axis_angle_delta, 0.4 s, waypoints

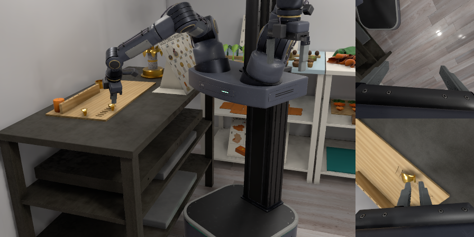R 483 -314 76, -14 -45 -88, 27 84 -47, 16. L 311 441 328, 0 0 -100, 9 100 0, 110. Base. Camera 1226 1123 581, -57 -74 -35, -79 61 -3

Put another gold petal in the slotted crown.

right position: -0.5 -1.9 -3.6; rotation: 0.42 -0.12 -0.90 1.0
left position: 0.0 0.0 0.0; rotation: 0.34 0.94 0.02 0.1
base: 0.0 0.0 0.0
